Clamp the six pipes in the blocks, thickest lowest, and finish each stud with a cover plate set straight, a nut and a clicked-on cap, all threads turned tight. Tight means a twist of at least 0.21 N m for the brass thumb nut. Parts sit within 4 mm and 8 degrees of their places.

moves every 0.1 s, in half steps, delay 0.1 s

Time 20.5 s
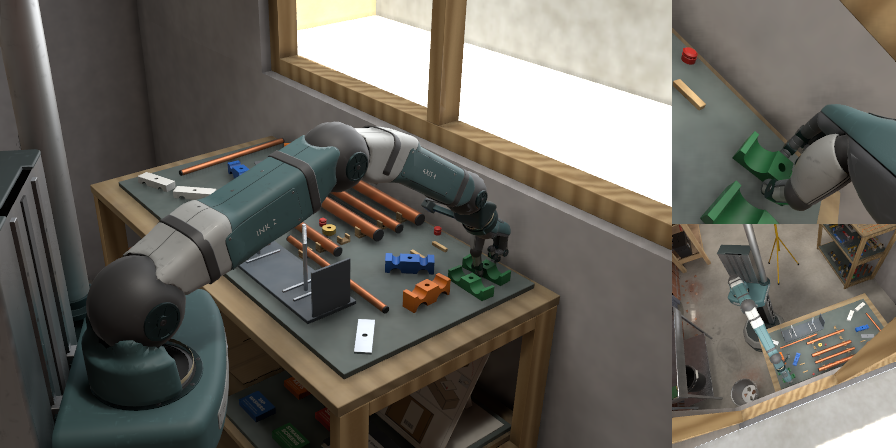C529 R573711588498600503575500567014t515526624i515567625m506544572e499618510

R500486500i501492498m500500497
R496470500m500500497
R472454503500496500500m500500497
R445444506500492500500
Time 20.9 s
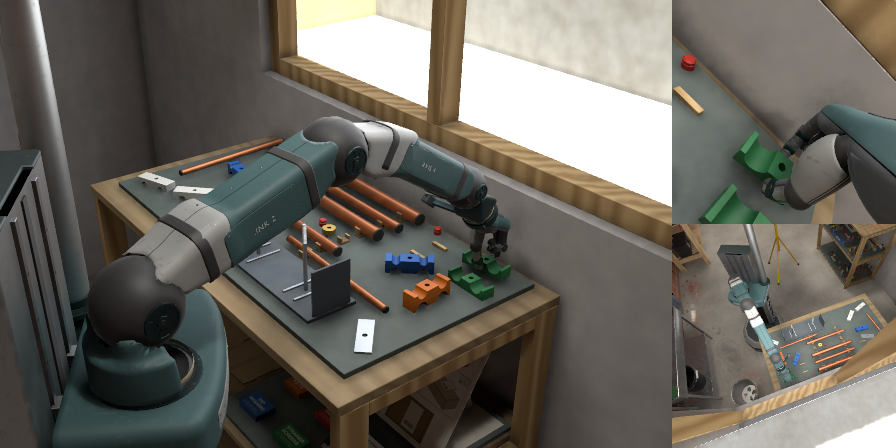C529 R572707588498600503574500567013t515527624i516567625m506544569e498616509

R421444512500490500500m500500497
R406448515500488500500
R399450515498486501500i501491498m500500497
R397448515498486501500
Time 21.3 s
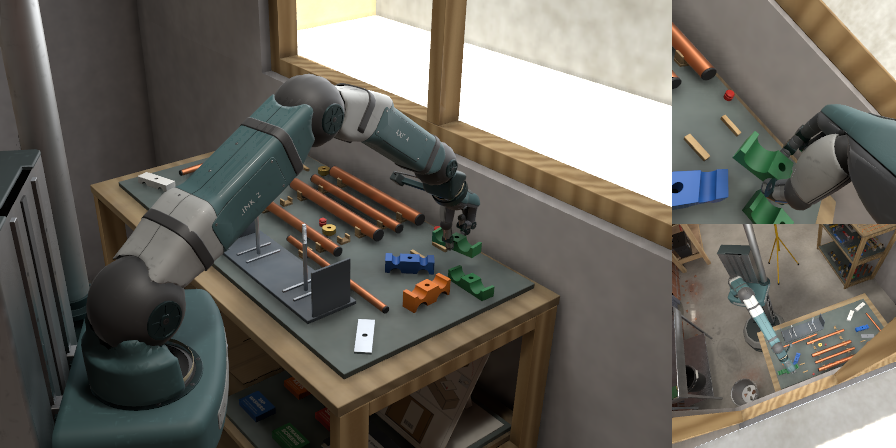C529 R555696591498600503569499573013t515527624i516567625m506544565e490601508

R397448518498486501500
R397450518498486501500m500501498
R397450518500484500500
R398450517500484500500
